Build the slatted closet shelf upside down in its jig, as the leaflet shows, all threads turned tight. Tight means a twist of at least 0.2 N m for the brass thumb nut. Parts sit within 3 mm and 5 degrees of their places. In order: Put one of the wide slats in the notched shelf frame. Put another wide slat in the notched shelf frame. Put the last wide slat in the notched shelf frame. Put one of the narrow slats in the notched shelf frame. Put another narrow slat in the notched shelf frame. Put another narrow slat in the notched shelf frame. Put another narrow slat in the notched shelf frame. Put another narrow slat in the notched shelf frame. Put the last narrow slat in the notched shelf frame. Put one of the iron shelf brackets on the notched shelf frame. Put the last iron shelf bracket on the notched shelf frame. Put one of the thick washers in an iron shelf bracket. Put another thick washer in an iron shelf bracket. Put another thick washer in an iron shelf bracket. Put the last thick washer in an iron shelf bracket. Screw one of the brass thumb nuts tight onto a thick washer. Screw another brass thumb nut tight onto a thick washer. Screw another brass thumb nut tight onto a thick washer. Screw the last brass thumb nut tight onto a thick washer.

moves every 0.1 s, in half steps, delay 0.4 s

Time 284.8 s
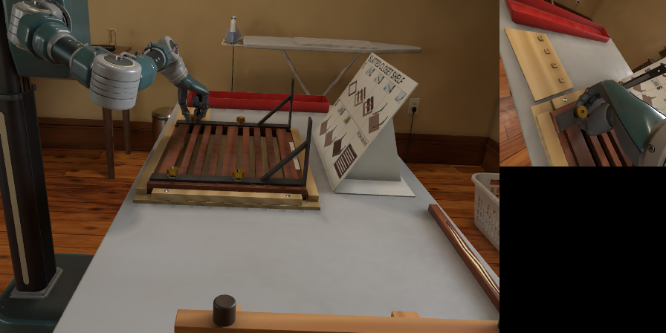C522 R461603593499600500588501548015t510533623i525562625m506564625r491540558l479540553e435559497

R500498496498532498500t503504499i499499499m500497499r500500501l500500501
R498498500498512500500t501500500i501500500m500501501r501499501
Rt500499500i501500500m500502501
Rt500498500i500501500m500503500
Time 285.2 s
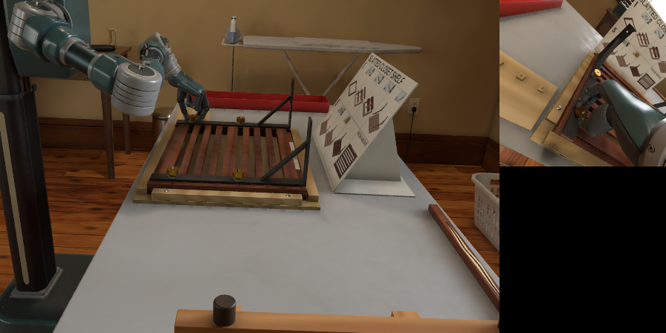C522 R462603593499600501600501501015t508533623i525562625m505564625r490541557l478541551e440564508

Rt501498500i500502500m500504500
Rt501497500i500503500
Rm500501500
Rt502497500i499501500r500499502l501499502
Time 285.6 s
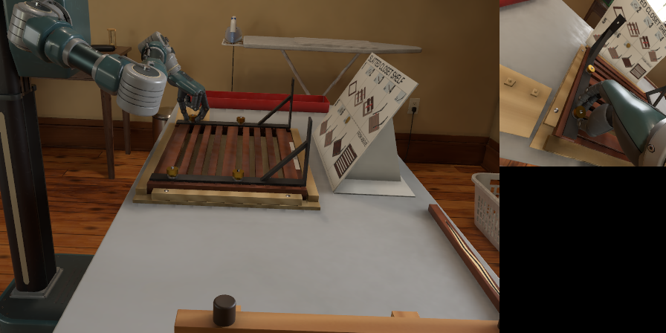C522 R462603592499600500600501491019t508531624i526564625m505565626r491541558l478541552e442565512

Rt504497501l500499504
R498500502500496500500t504498501i498501500m501500500r499501504
R498500502500482500500t503499500r499500504l500500503
R498500502500460500500t502500500
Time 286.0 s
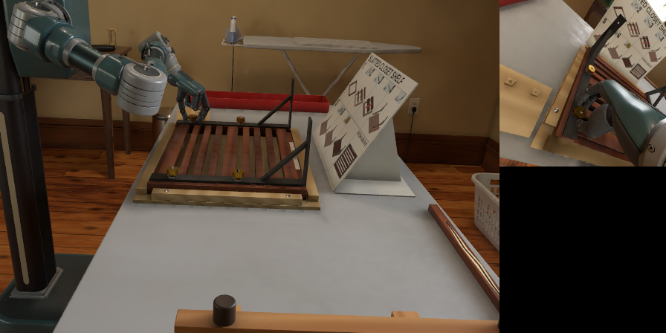C522 R462603592499600500600501491025t509528624i526567625m505568626r491540558l478541553e442565512

R498500500500434500500r500500502l500500502
R498498500500414500500t501500500r500500502e458466420
R498498500500404500500r500500502
R498498500502402500500r500500502l501499501
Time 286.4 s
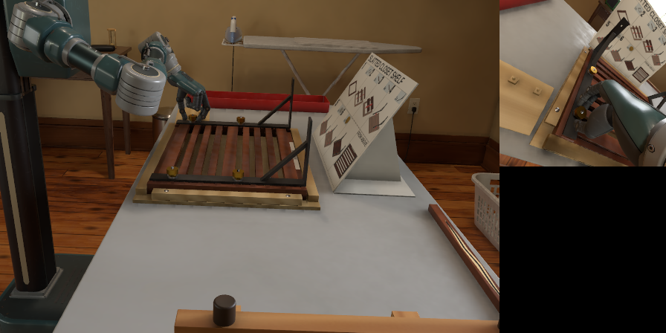C522 R462603593499600500600501504027t514526624i524568625m506568626r490540563l478540557e441564509

R500500500502402502500
R500498500502402502500
R500498502502406500500e494462484
R500498504502408500500
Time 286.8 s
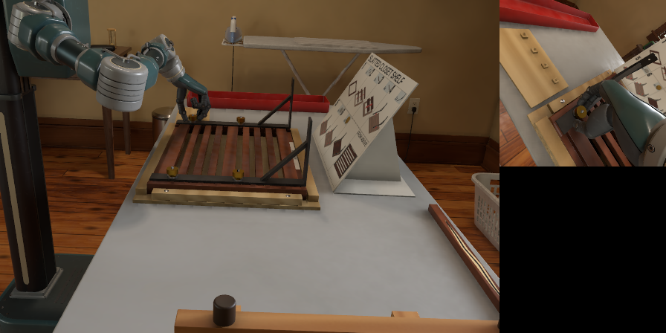C522 R461603592499600499584501555027t514526624i524568625m506568626r490540565l478540558e435559498

R502498502502410500500
R500498504502412500500
R498498502502438500500
R496498502
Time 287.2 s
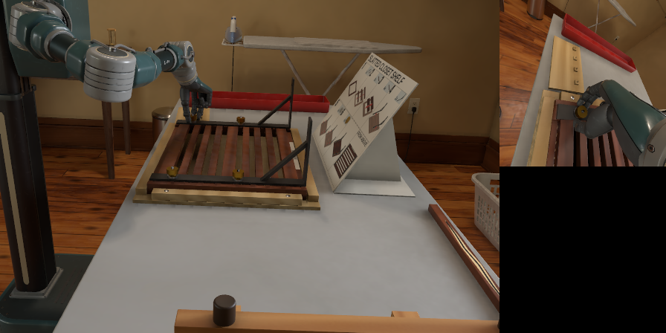C522 R462603592499600499533501595027t515526624i524568625m506568626r490540566l479539559e431553491

R496498502500494500500
hold
R498500502
Rt500505500i500496500m500494500
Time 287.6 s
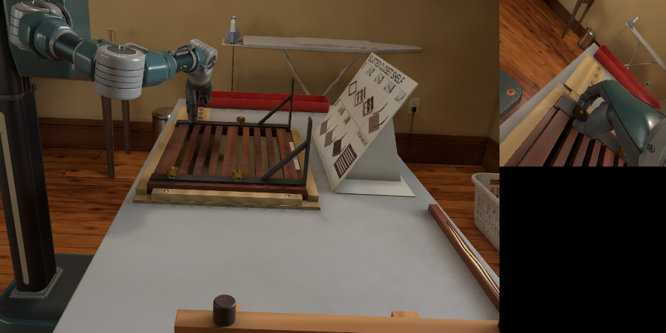C522 R462603592499600500483500598027t515526624i524568625m506568626r490540566l479539559e435552495

hold
R498500500500502500500i500496500m500494500
R498500500500508500500t500499500i500495500m500499499
R498500500500526500500t501505499i500498500m500496499
R498502500498556500500t502516495i499494498m499491496r500501498l500500498e484482477
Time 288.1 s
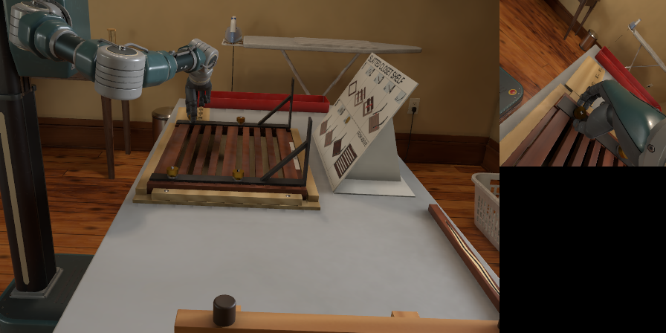C522 R462603592499600500482500598025t515527624i524567625m506566626r490540566l479539559e435552495

R498500500498578500500t503526491i498490496m499486494r500500497
R496500500500588498500t505528489i498488495m499484492r500500497l501500497e480506482
R500500500500590498500t506526490r500500497
R500500500500594500500i498490497m499482492r500500497l501501498
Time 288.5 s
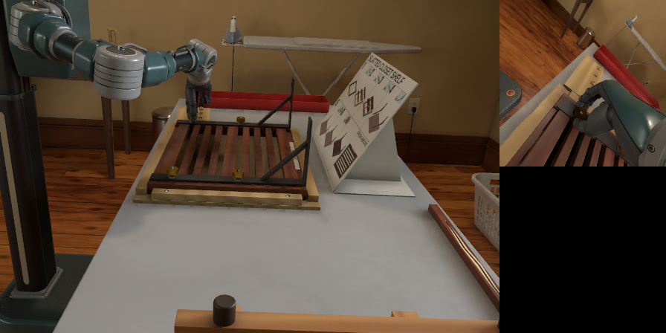C522 R462603592499600500490500599020t514528624i524563626m507564626r490540566l479539559e434552494

R502498502500590500500t510524491r500500497l500500498
R502498500500574498500t513523491m499481492r500500497l500500498
R504498498498554498500
R504498496498530498500t518524491i497493497m498480491r500501497l500501498
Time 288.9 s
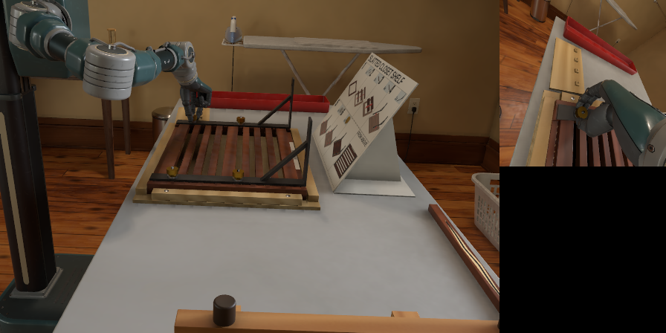C522 R461603592499600500544501590015t510533623i525561624m507565626r490540562l479539556e431552491

R504498496498514500500
Rt518525490i497489496m497483492l500501498
Rr499501499
hold
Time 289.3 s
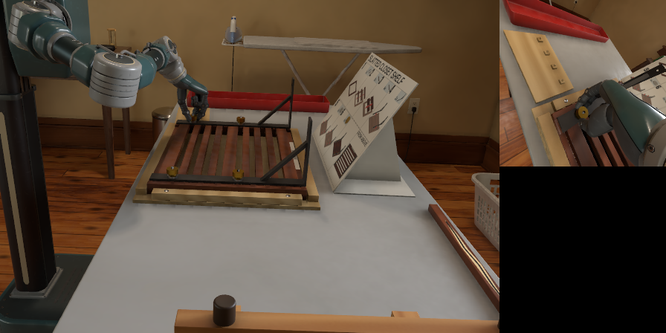C522 R461603593499600500583500556014t506534622i525560625m508565626r490540559l479540554e434557495

Rt515524490i496485494m500490495r500502499l500501499
hold
R494500505498520500500
R495500507498548500500
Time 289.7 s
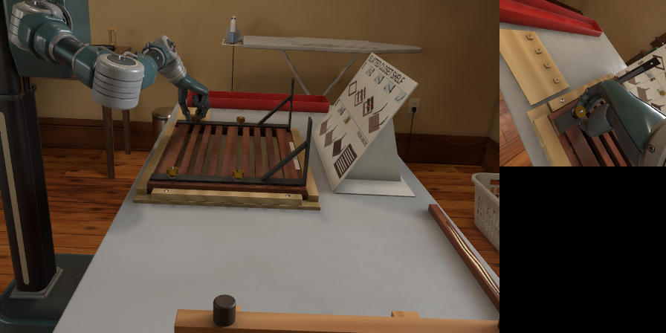C522 R462603592499600500585500553013t511534623i525564625m505559624r490541557l478541551e434557495

R495500507500558500500
R495500507500550500500t517524490i496483494m500491496
R493498509500532500500t517524490m500494498
Ri497482493m500499500
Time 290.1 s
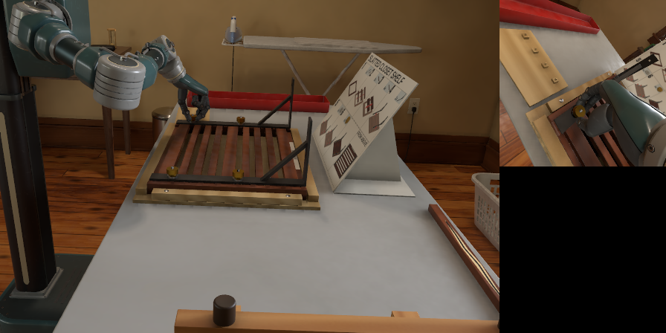C522 R462603592500600500591500541013t510534623i525564625m505559624r490543556l478542551e436559498

hold
hold
R493498513500528502500t518523490i496481493m500501501
R493498513500554502500e528516556
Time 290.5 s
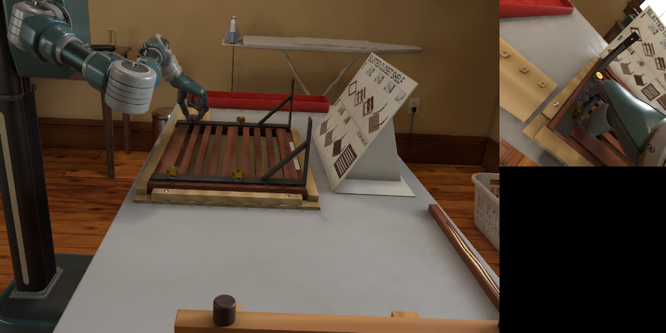C522 R462603591500600500598500517008t511536622i524564625m506552621r490543556l478542551e438561503

R493498515500558502500t507521492i497487496m500496498e532504561
R495498515500544500500e529488545
R495498511498524500500t510522492i497483495m500492497e519486526
hold
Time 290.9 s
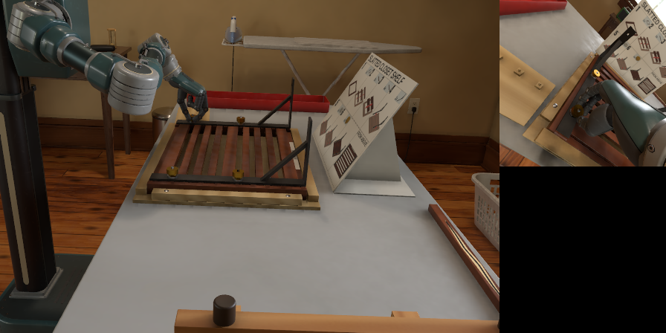C522 R462603591500600500600500505008t510536622i525564625m505553622r490543556l478542551e439562505

R495498509500502502500
hold
hold
Rt512518493i496485495r499500500
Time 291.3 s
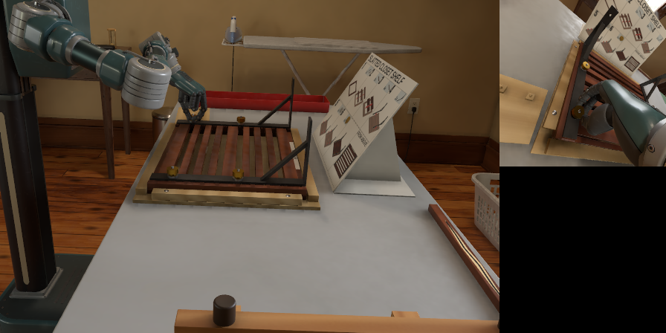C522 R462603591500600500598500480003t505541621i525563625m506553623r490543556l478542551e445562514

Rt511510496i497489496m500498498r499499502l500499501
Rt510496501i498498499m500507501r500498506l501498505
Rt508486503i499504500m500514502l500499506
Rt509484504i499505500m500515503l501498507
Rt512485503i499504499m500509501r500500502
Rt506493501i499502500m500503500r500500502
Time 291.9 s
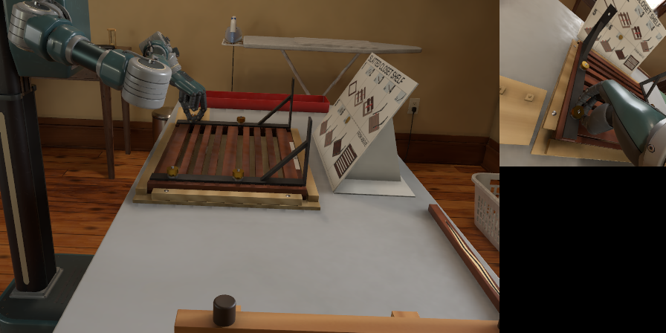C522 R462603591500600500598500478003t505541621i526563626m506554623r490542557l478541551e445562515

Rt501499500i499500500r500500502l500500501
R498498500t499502500m500499500r500500502
R500484500r500500502e506476495
R501466494500498500500t499498500i500503500m500503500e507450487
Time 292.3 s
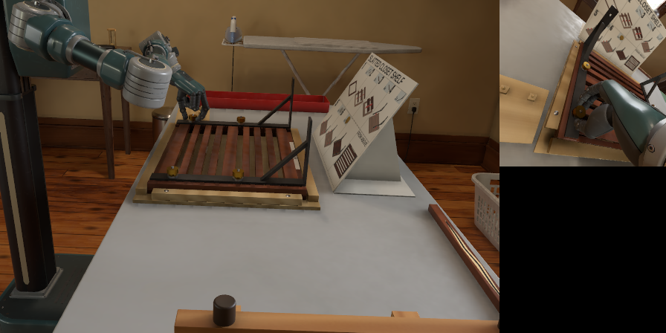C522 R462603593499600500598501479030t516524624i524568625m506569625r490541563l479539559e445562515

R512444481500486498500t499491500i500509500m500509500e498418462
R521430470500474500500t499490500i500510500m500510500e482414437
R526422461500468500500m500507500e469424429
R523422466500472500500
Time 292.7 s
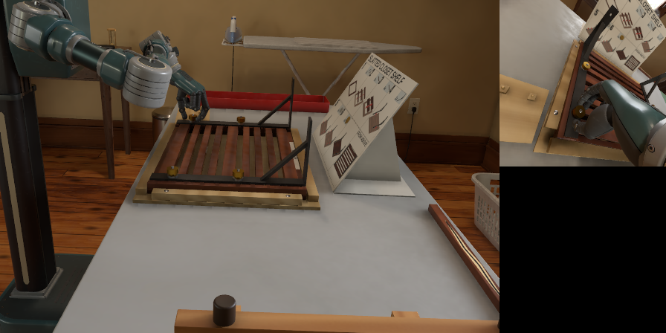C522 R462601592499600500598501479029t516525624i523568625m506568625r490541565l479539560e446557514

R502426496500496500500
R481428530500520500500e529446545
R470454547500532500500e539440569
R474476541498528498500e530444561
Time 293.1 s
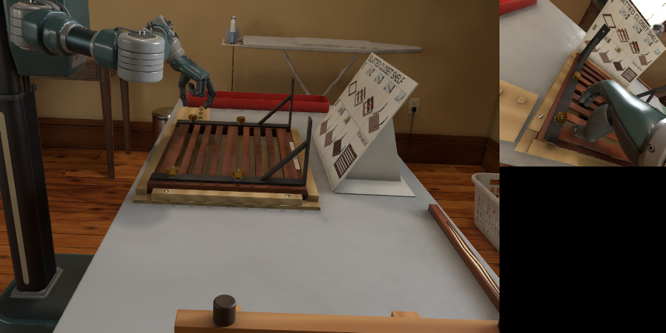C522 R466588585499600500600501496049t514515624i523579625m506579625r490541565l479539560e441542502

R482496520498518500500e515472535
Re505488512
hold
hold
